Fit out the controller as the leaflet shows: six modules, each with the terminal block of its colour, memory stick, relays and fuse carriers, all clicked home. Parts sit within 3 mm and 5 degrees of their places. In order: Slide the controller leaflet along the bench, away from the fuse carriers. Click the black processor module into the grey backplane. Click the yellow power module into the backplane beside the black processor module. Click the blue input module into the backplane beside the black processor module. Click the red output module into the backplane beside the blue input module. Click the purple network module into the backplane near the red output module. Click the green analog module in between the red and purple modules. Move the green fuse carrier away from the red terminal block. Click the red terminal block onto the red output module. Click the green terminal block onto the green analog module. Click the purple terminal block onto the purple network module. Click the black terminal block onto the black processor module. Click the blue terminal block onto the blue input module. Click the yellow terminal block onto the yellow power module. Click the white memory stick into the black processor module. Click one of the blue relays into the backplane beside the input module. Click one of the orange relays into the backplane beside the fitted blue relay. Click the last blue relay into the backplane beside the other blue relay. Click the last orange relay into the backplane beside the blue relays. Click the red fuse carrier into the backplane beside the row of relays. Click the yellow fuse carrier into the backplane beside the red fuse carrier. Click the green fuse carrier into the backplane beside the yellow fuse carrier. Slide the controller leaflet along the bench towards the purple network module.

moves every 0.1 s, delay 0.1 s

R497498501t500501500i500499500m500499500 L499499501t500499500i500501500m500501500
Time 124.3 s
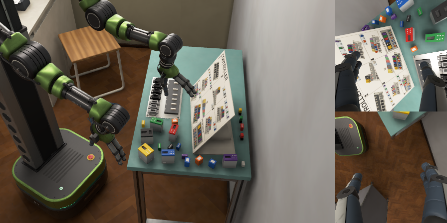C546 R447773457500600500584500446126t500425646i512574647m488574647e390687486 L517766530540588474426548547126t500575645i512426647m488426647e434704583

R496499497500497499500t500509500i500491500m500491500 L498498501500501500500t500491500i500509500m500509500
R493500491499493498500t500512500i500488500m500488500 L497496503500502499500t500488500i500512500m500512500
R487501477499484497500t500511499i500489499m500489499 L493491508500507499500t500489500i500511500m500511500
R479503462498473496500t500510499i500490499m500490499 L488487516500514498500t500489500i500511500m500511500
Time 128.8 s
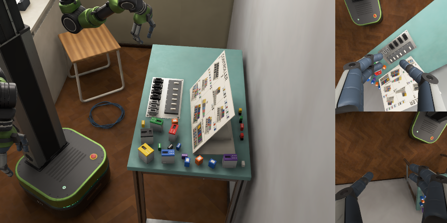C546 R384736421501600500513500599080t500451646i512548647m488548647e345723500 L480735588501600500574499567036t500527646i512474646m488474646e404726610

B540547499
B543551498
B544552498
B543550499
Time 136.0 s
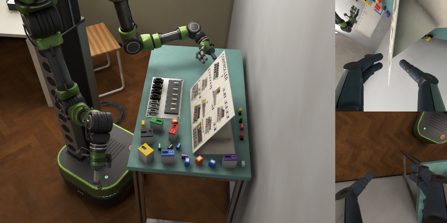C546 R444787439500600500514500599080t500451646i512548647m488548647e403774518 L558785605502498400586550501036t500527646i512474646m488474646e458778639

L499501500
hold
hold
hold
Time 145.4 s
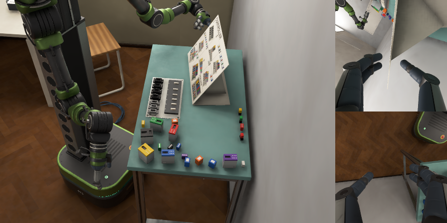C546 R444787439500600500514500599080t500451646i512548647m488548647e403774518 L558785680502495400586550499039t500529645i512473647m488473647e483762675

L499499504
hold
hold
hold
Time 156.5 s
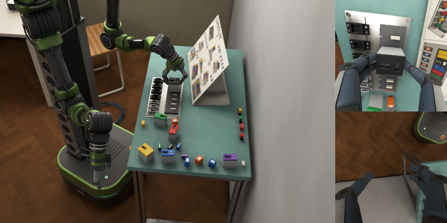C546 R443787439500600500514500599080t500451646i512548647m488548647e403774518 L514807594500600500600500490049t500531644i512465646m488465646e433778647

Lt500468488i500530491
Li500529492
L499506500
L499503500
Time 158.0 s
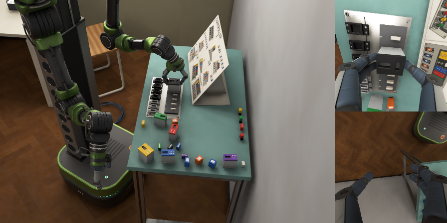C546 R444787439500600500514500599080t500451646i512548647m488548647e403774518 L514808594499600500600501490053t500534645i512464647m488464647e432778647

L499485500t500508500i500492500m500492500
L498474495500501500500t500514501i500490500m500490500
L495467487500503500500t500511501
L489466467500507500500
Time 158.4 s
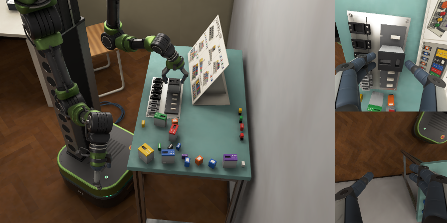C546 R444787439500600500514500599080t500451646i512548647m488548647e403774518 L514804593499600500600501490068t500542645i512457647m488457647e434778646

L483471447500510500500t500501500
L478480430500513500500
L476487422500515500500
L474493418500515501500
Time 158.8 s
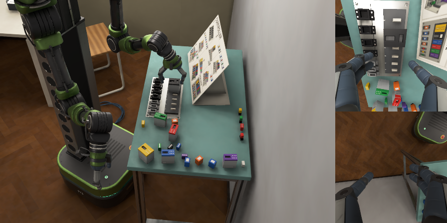C546 R444787439500600500514500599080t500451646i512548647m488548647e403774518 L510795579500600500598500481077t500548645i512453647m488453647e443779640

L474497417499516501500
L474500417499516501500
L474502417499516500500
L474503417499516500500
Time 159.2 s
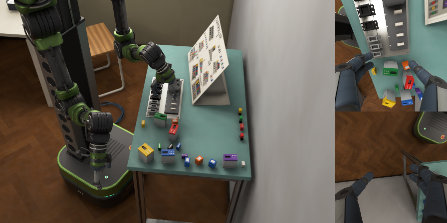C546 R444787439500600500514500599080t500451646i512548647m488548647e403774518 L501793552500600501593501464077t500548645i512453647m488453647e451779626

L474505417499515500500
L475506417499515500500
L475507418499516500500
L475509418498516500500
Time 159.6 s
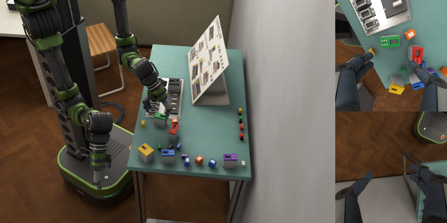C546 R444787439500600500514500599080t500451646i512548647m488548647e403774518 L493795525500600501586501448077t500548645i512453647m488453647e455775608

L476510420498516500500
L478511428498514500500
L482511440499512500500
L488509459
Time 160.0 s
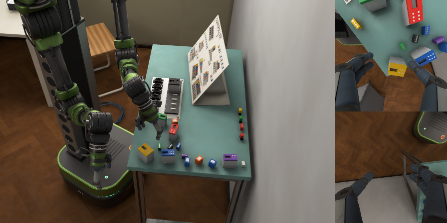C546 R444787439500600500514500599080t500451646i512548647m488548647e403774518 L485798499500600501575500434077t500548645i512453647m488453647e455767591

L493507476498504500500
L498504490498502500500
L499502497
hold
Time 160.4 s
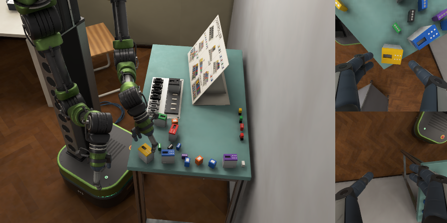C546 R443787439500600500514500599080t500451646i512548647m488548647e403774518 L482800488501600501571500429077t500548645i512453647m488453647e455763583

hold
hold
L500507502t500495500i500505500m500505500
L501514502
L501522502t500495500i500505500m500505500
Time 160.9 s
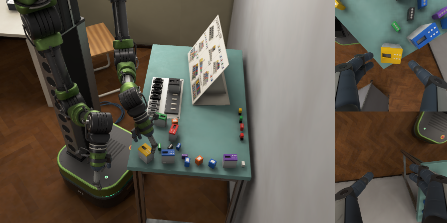C546 R444787439500600500514500599080t500451646i512548647m488548647e403774518 L481801487501600500570499429076t500547645i512454647m488454647e455763583

L501525501t500495500i500505500m500505500
L500523501t500495500i500505500m500505500
L500517501t500495500i500505500m500505500
L500509501t500495500i500505500m500505500
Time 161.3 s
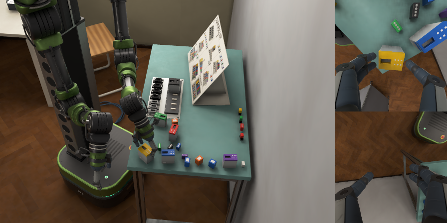C546 R444787439500600500514500599080t500451646i512548647m488548647e403774518 L482809487500600500570500429063t500540645i512460647m488460647e455763584

Lt500495500i500505500m500505500
Lt500495500i500505500m500505500
Lt500495500i500501500m500501500
Lt500488497i500509498m500509498
Lt500475492i500520495m500519495
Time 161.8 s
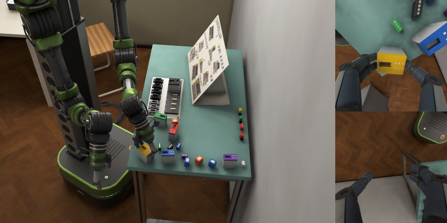C546 R444787439500600500514500599080t500451646i512548647m488548647e403774518 L482811487501600500570500429052t500534645i512465647m488465647e455764585

Lt500466487i500528492m500528492
hold
Li500529492m500529492
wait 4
L500498502
hold
hold
hold
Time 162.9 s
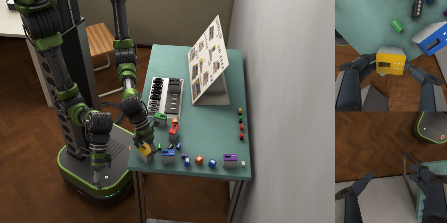C546 R444787439500600500514500599080t500451646i512548647m488548647e403774518 L482811487501600500570499429049t500532644i512466646m488466646e455764585

L499493502
L500485504
L503473514500498501500
L507464528500496501500
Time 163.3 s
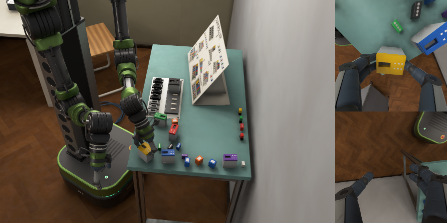C546 R444787439500600500514500599080t500451646i512548647m488548647e403774518 L482809488501600500570499429049t500532644i512466646m488466646e455764585

L512461547500493501500
L516463562500490500500
L519470573501488500500
L521476578501487500500
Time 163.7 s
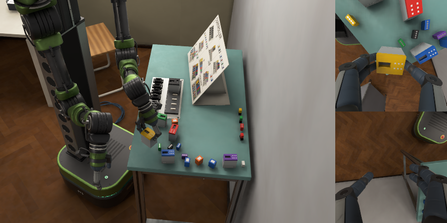C546 R444787439500600500514500599080t500451646i512548647m488548647e403774518 L486797502500600499576500435049t500532644i512466646m488466646e455768592

L521482579501487500500
L521485580501486500500
L521488581501486500500
L522490582501486500500
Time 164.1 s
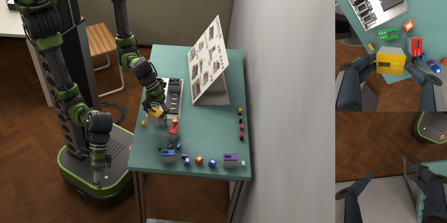C546 R444787439500600500514500599080t500451646i512548647m488548647e403774518 L493791527500600499585500447049t500532644i512466646m488466646e455775608

L522492582502486501500
L522494582502486501500
L522495582501486500500
L521496582501486500500
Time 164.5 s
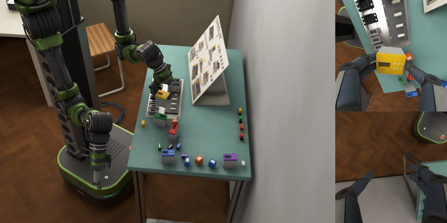C546 R444787439500600500514500599080t500451646i512548647m488548647e403774518 L501789553499600500592501460049t500532644i512466646m488466646e452778624

L521497582501486500500
L521499582501486500500
L522500582501486500500
L521502580501487500500
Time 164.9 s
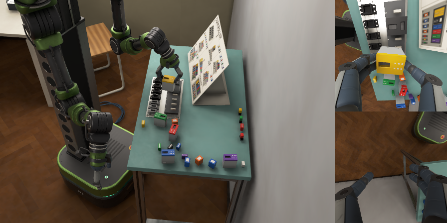C546 R444787439500600500514500599080t500451646i512548647m488548647e403774518 L508788579498600499597501475049t500532644i512466646m488466646e445779637

L519503572501488500500
L515504560501490500500
L510504541501493499500
L506504525
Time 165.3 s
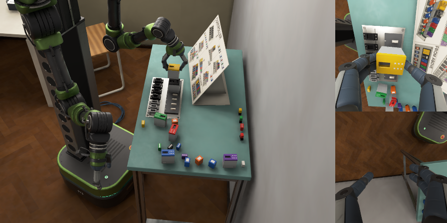C546 R444787439500600500514500599080t500451646i512548647m488548647e403774518 L514789601498600499599502488049t500532644i512466646m488466646e436778643

L503503512501498499500
hold
hold
hold
